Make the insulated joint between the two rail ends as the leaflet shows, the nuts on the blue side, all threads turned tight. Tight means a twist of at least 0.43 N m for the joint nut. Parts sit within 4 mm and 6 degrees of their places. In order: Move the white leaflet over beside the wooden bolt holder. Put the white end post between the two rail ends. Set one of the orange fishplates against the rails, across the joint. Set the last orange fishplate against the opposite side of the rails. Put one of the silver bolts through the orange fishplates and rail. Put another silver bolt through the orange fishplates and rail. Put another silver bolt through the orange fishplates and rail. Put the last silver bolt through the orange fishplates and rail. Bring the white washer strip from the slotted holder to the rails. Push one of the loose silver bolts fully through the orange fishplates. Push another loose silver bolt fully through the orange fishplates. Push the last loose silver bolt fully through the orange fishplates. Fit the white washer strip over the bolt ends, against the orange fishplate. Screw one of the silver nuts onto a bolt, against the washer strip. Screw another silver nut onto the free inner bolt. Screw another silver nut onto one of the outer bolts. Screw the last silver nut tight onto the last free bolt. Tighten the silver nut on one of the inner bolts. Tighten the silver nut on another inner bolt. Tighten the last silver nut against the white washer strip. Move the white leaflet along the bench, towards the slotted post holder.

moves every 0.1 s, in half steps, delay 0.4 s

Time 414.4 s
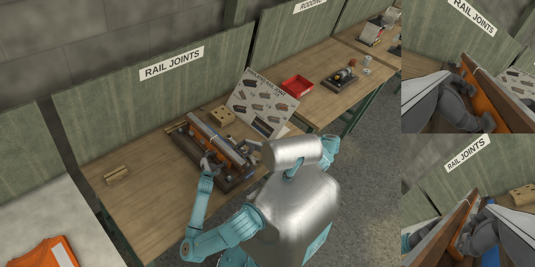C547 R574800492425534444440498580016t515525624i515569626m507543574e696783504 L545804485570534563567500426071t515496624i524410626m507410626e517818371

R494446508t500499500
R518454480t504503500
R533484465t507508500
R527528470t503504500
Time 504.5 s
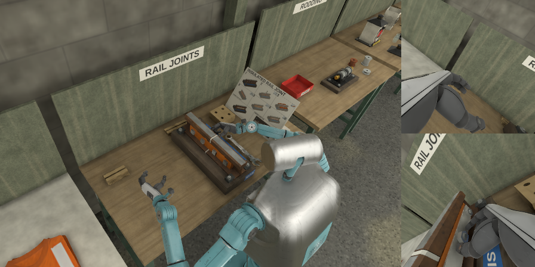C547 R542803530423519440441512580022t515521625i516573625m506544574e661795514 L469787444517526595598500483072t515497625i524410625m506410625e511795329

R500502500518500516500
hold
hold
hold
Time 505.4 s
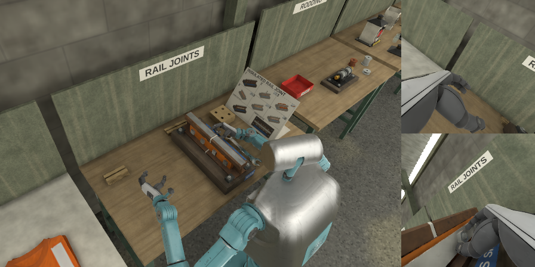C547 R542804530417514447446459574022t515521625i516573625m506544574e651816495 L469787444517526595598500483072t515497625i524410625m506410625e511796329

R500500500502500499500i500496500
Ri500496500
hold
Ri499496500
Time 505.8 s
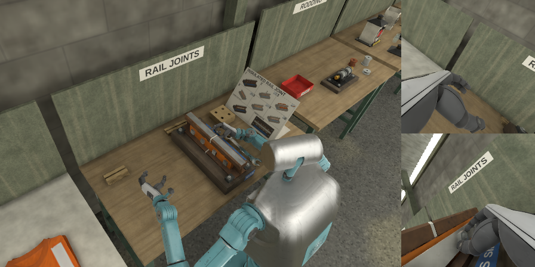C547 R542804530416514447446458573015t515526625i516569625m506544574e651816495 L469787444517526595598500483072t515497625i524410625m506410625e511796329

Ri500496500
Rt501508498i501494498
Rt502521494i503483494m500500497
Rt503527491i504477490
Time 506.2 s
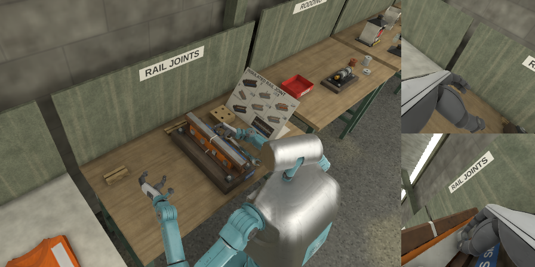C547 R542804530417515447446458573013t515525625i515564625m506544574e651816495 L469787444517526595598500483072t515497625i524410625m506410625e511796329

R500500500m500500497
Rt503522493i503480492m500500497
Rt502516496i502485495m500500497
Rm500500497
Rt503518495i503484495m500500497
Rt502516495i502485495m500500497
Rm500500497
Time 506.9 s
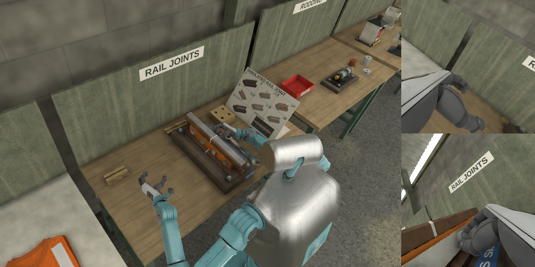C547 R542804529417515447446458573009t514528624i516562625m507544570e651816495 L469787444517526595598500483072t515497625i524410625m506410625e511796329

R500500500497500500500m500500497
R500500500489500493500m500500497
R498500501482500484500t503520494i503482493
R498500501478500479500t504524492i504479491m500501498
R498500501476500481500t506527491i505476490e531458544
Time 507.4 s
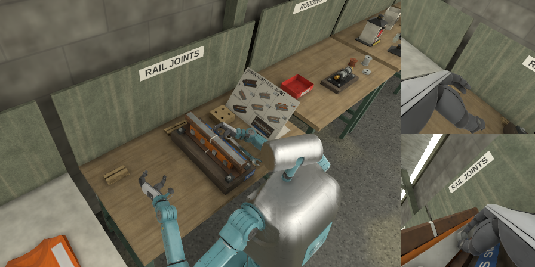C547 R542804529417515447446458573010t514528624i516562625m507544566e651816495 L469787444517526595598500483072t515497625i524410625m506410625e511796329

R500502500478500482500t508531488i505473488
R501502502480500482500t509534486i505471486
R501504502482500484500t511536485i506470485
R501504502483500486500t513536485
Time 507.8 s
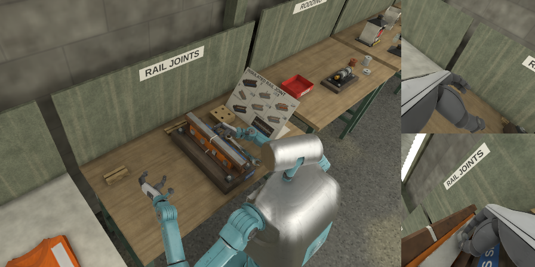C547 R542803529418516445443472577010t512528624i516561625m507544563e655812500 L469787444517526595598500483072t515497625i524410625m506410625e511796329

R501504502488500489500
hold
R503504500496498495500t516536485
R503504500495498494500
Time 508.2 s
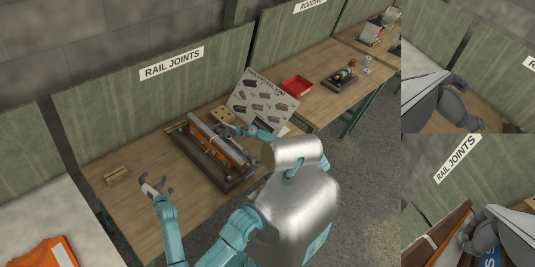C547 R542803529420517443441490580009t508529624i517561625m507545562e660804507 L469787444517526595598500483072t515497625i524410625m506410625e511796329

hold
R502504499496500495500t517536484i504471486
hold
Rt518536484
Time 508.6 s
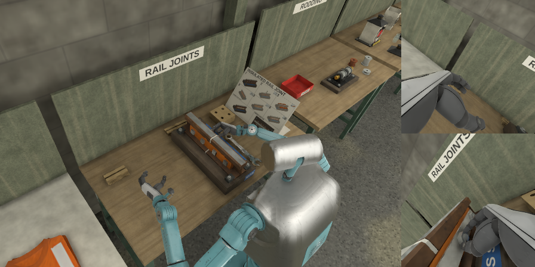C547 R542803530420517442441496580009t507529624i517560624m507545562e661800510 L469787444517526595598500483072t515497625i524410625m506410625e511796329

hold
R501504502t519536484
hold
Rt520537483
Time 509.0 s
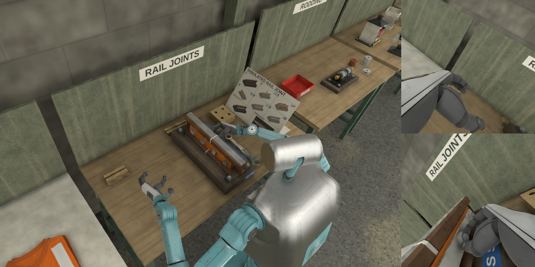C547 R542803530420518442441499581009t507529624i518561624m507545562e661799511 L469787444517526595598500483072t515497625i524410625m506410625e511796329

R500504500496498495500
R500502500488498489500
R501502502482500484500t521537483i504471486
R501502502484500487500
Rt522537482
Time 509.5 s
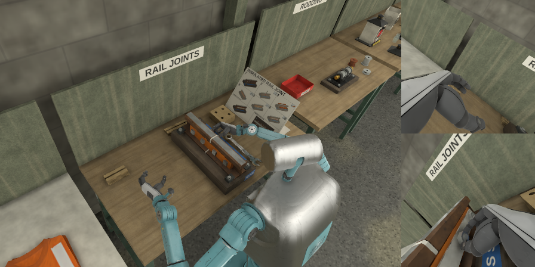C547 R542803530421518442441499581009t508529624i518561625m507545562e661799511 L469787444517526595598500483072t515497625i524410625m506410625e511796329

hold
Rt523538482
R500500500500500500500
hold
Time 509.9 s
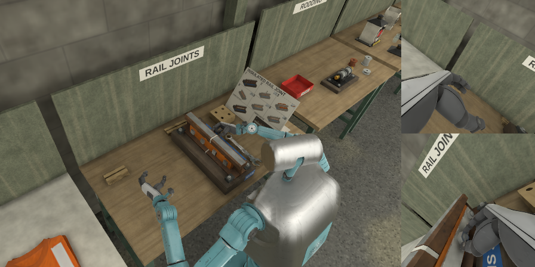C547 R542803530422518440441510580009t508528624i517561624m507545562e662795514 L469787444517526595598500483072t515497625i524410625m506410625e511796329

hold
hold
Rt516534486i504475489
Rt510514497i501489497
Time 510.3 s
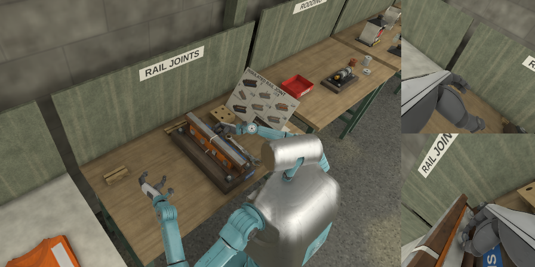C547 R542803530422518441441509580009t508528624i517561624m507545562e662795514 L469787444517526595598500483072t515497625i524410625m506410625e511796329

Rt501500500i501500500
Rt502499500i501501500
Rt502498500i500502500
Rt502498500i500502500
Rt502496500i500504500m500500501
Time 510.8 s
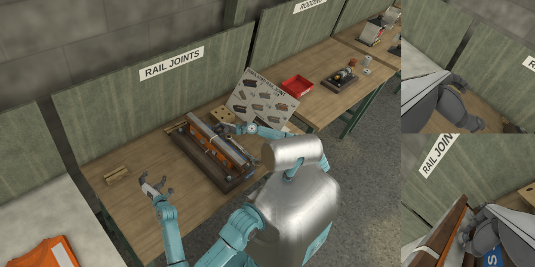C547 R542803530422518441441509580010t506528624i516561625m507545562e661795514 L469787444517526595598500483072t515497625i524410625m506410625e511796329

Rt505492500i499510500m500499505
Rt506494500i498511500m500499506
Rt505498500i498506500m500500506
Rt503501500i499500500m500500506
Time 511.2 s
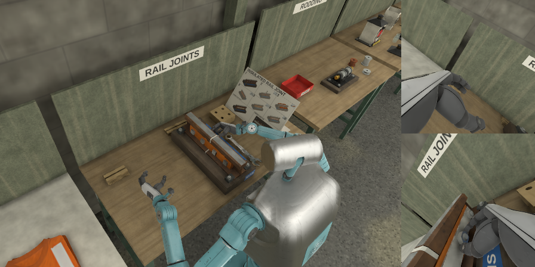C547 R542803530422518440441510580015t507525624i517564625m507545562e662795514 L469787444517526595598500483072t515497625i524410625m506410625e511796329

Rm500500505
Rm499499504
Rt501501500
hold
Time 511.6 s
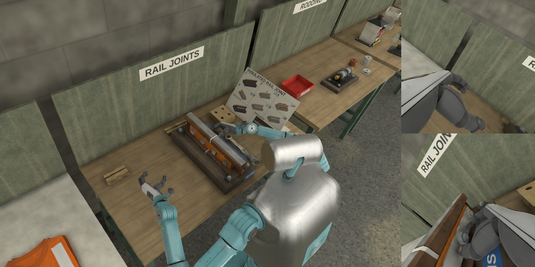C547 R542803530422518440441510580025t513519624i515574625m507544569e662794514 L469787444517526595598500483072t515497625i524410625m506410625e511796329

R501500502m500500501
R517496514499498498500
R538490531497500497500
R557480541497504500500
R567472541497510503500
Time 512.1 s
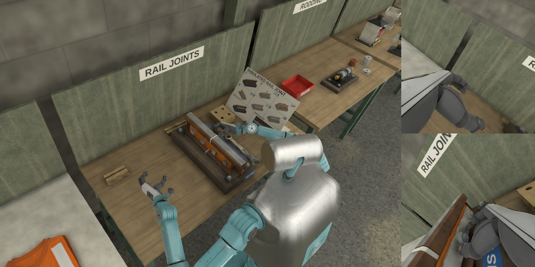C547 R542803530422518440441510580022t514521624i515572625m506543573e662794514 L469787444517526595598500483072t515497625i524410625m506410625e511796329

R565468516497516505500
R557470484496520508500
R549474459498520510500e576422505
R539484453502512512500e555408514
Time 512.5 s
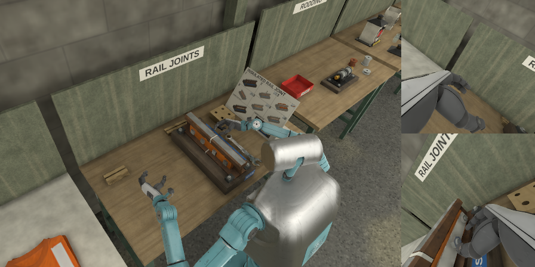C547 R551800536421518441443512581022t515521624i515572625m506543574e666793513 L469787444517526595598500483072t515497625i524410625m506410625e511796329

R533494455503506513500
R527504457505506509500
R528510452512502511500e524492488
R531518449523496515500
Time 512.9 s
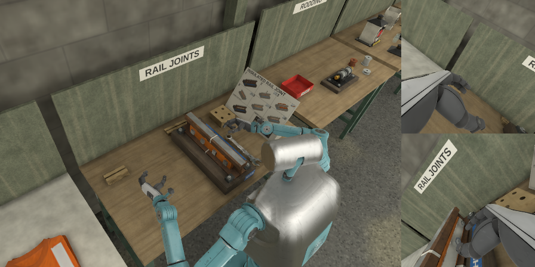C547 R562794533413512452453510588022t515521624i515572625m506543574e682783513 L469787444517526595598500483072t515497625i524410625m506410625e511795329

R525526458531488516500
R515532477538482515500
R501534486540480514500e478512511
R480528485534484511500
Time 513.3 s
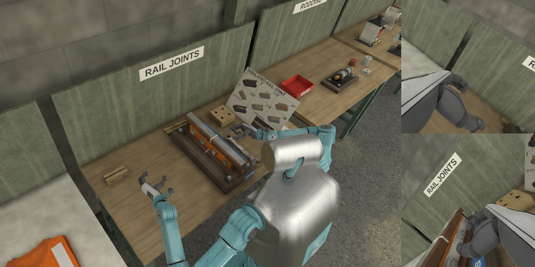C547 R568795523411508456456499590022t515521624i515572625m506543574e689774513 L469787444517526595598500483072t515497625i524410625m506410625e511796329

R463518484524488507500
R462510482513494503500
R468504480506498501500
R472502479
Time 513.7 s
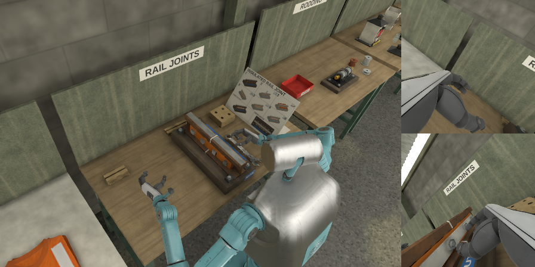C547 R571802518415512448447471580022t515521624i515572625m506543574e689777512 L469787444517526595598500483072t515497625i524410625m506410625e511796329

R475500479
R475500479
R478498482
R488500489
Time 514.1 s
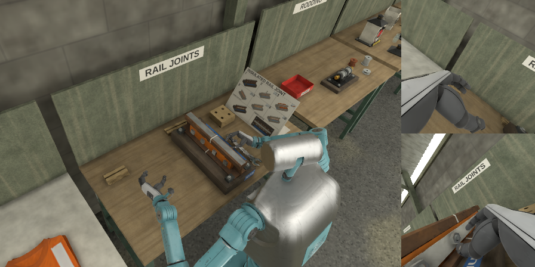C547 R563804514417515446445463575022t515521624i515572625m506543574e682782514 L469787444517526595598500483072t515497625i524410625m506410625e511796329

hold
hold
hold
hold
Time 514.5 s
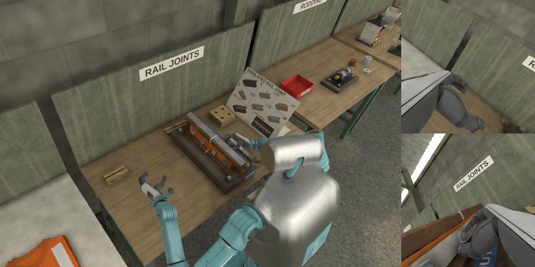C547 R558804510417515446445464575022t515521624i515572625m506543574e679786513 L469787444517526595598500483072t515497625i524410625m506410625e511796329

R498500504490500490500
R498500504479500481500
R497498503475500479500
R498498501478500482500
R498500501488500489500
hold
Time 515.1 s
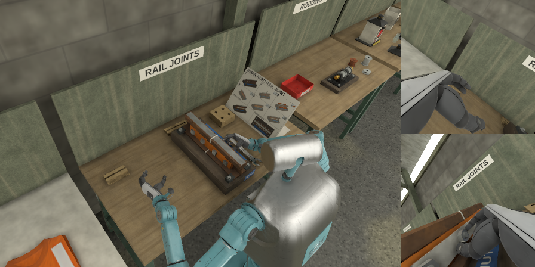C547 R558804510417515446444467576022t515521624i515572625m506543574e679786513 L469787444517526595598500483072t515497625i524410625m506410625e511796329

hold
R500500500500500500500
Rt501501500i500498500
Rt501503500i500496500
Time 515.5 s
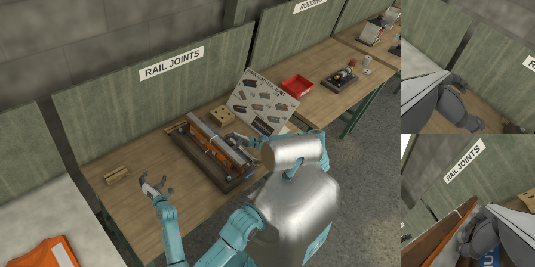C547 R558804510419517443441486579022t515521624i515572625m506543574e680785513 L469787444517526595598500483072t515497625i524410625m506410625e511796329

hold
Rt500503500i500496500
Rt500503500i500496500
Ri500496500
Rt500503500i500496500
Ri500496500
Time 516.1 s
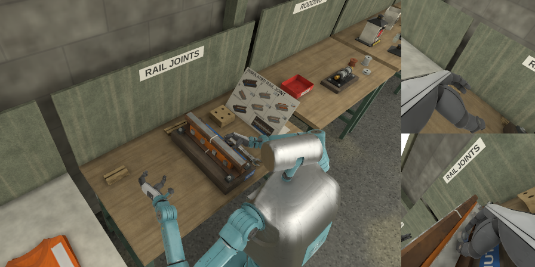C547 R558804510420517443441486579018t515523624i515570625m506543574e680785513 L469787444517526595598500483072t515497625i524410625m506410625e511796329

Rt500503500i500496500
Rt500498500i500496500
Rt500505499i500494498
Rt501519495i503482493m500500497
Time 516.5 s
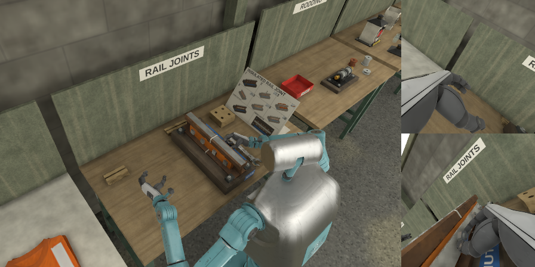C547 R558804510420517443441486579014t515526624i516565625m506543574e680785513 L469787444517526595598500483072t515497625i524410625m506410625e511796329

Rt503531489i506471486
Rt503533486i506469484m500500497
Rt503534486i506468484m500500497
Rt503533486m500500497
Ri506468484m500500497
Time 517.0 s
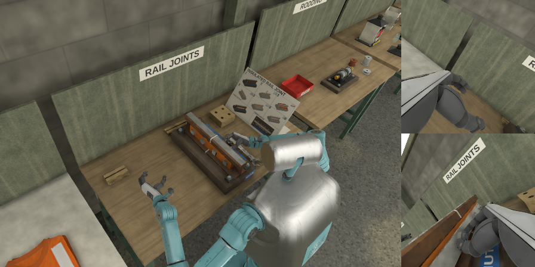C547 R558804510420517443441486579010t516527624i515562625m506544574e680785513 L469787444517526595598500483072t515497625i524410625m506410625e511796329

Rm500500497
hold
Rt505533486m500500497
hold
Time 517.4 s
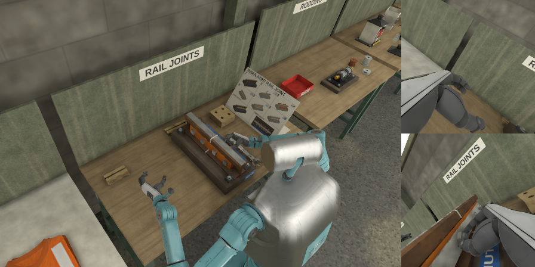C547 R558804510420517443441486579009t515529624i516561625m506544570e680785513 L469787444517526595598500483072t515497625i524410625m506410625e511796329

R501500502497500500500m500500497
R501500502491500492500e501494502
R500500500482500484500e499476508
R500498500476500481500m500501499
R500500500475500479500
R498500501475500479500
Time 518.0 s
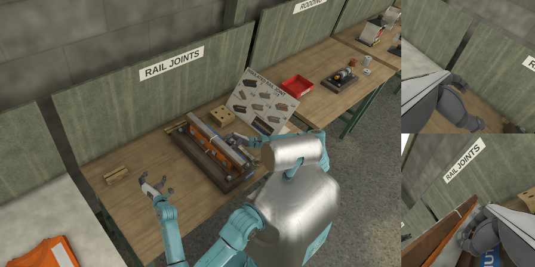C547 R558804510420517443441487579009t514529624i516561625m506544565e680785513 L469787444517526595598500483072t515497625i524410625m506410625e511796329

R500500500475500479500
R501500502475500479500
R500502503477500478500
R500502503478500479500t508533486
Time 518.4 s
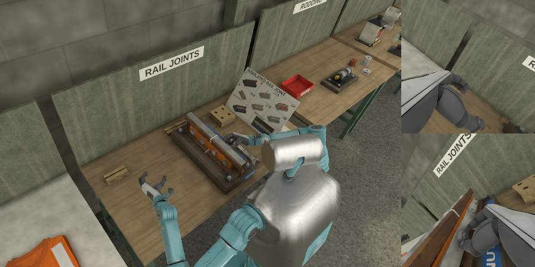C547 R558803510422518440440506580009t513529624i516561625m506545563e679776517 L469787444517526595598500483072t515497625i524410625m506410625e512795329

R501500502479500481500
R501500502480500482500
R501500502482500484500
R500500500482500484500
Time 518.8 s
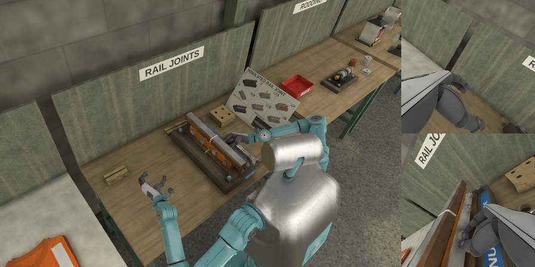C547 R558803510425518437443529577009t513529624i516561625m506545563e675763521 L469787444517526595598500483072t515497625i524410625m506410625e512795329

R500500500483500486500
R501500502486500486500
R501500502487500487500
R501500502490500490500t510533485i506469485e496492501
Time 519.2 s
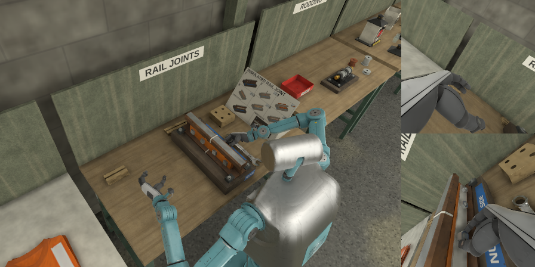C547 R558804510427518434448547571009t513529624i516561625m506545563e671755523 L469787444517526595598500483072t515497625i524410625m506410625e512795329

R501500502491500492500
R501500502492500494500
hold
Rt511534485i506470485
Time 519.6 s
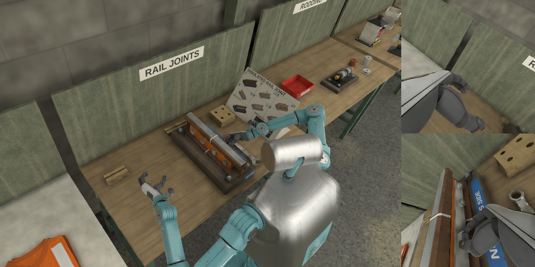C547 R558804510428518432453560565009t512529624i516561625m506545563e668749523 L469787444517526595598500483072t515497625i524410625m506410625e512795329

hold
hold
R501500502491500492500
R501500502480500482500t512534485e493498501
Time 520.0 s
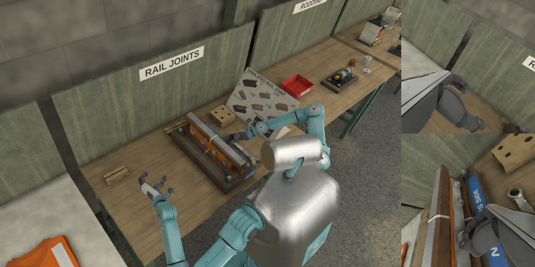C547 R558804510429517432456565562009t512529624i516561625m506545563e668749523 L469787444517526595598500483072t515497625i524410625m506410625e511796329

R501500502480500482500
hold
hold
Rt514534485
Rt513531488i504473488
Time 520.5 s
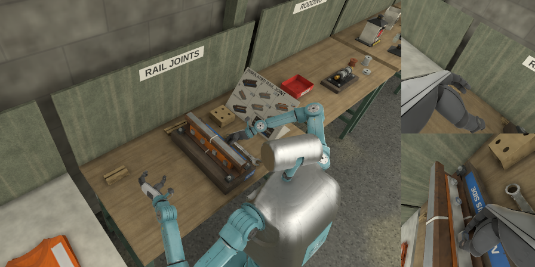C547 R558804510430517430461573556009t511529623i516561625m506545563e667748524 L469787444517526595598500483072t515497625i524410625m506410625e511796329

Rt506515496i501487496
Rt499500500i499500500
Rt500499500i500501500
Rt500499500i500501500
Rt501498500i501501500
Rt500497500i500503500
Rt502492500i499509500m500499505
Rt503495500i499509500m500498507
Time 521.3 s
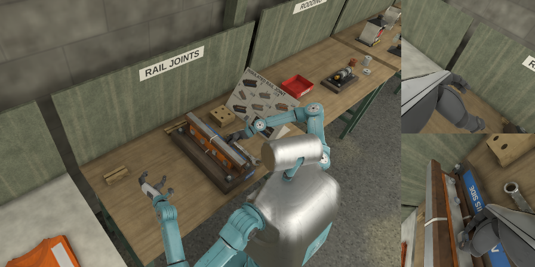C547 R558804511431516430462575555012t511527624i516563625m506545563e666748524 L469787444517526595598500483072t515497625i524410625m506410625e511795329

Ri499506500m500498508
Rt502500500m500500506
Rm500501504
Rm500501503
hold
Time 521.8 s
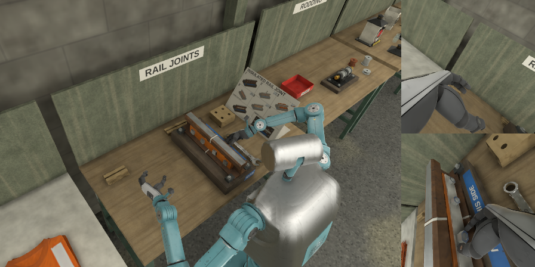C547 R558804510431516430463575554021t513521624i516571625m506544567e666748524 L469787444517526595598500483072t515497625i524410625m506410625e511795329

hold
R499500498516500513500
R500500497534500529500
R503500497546500540500
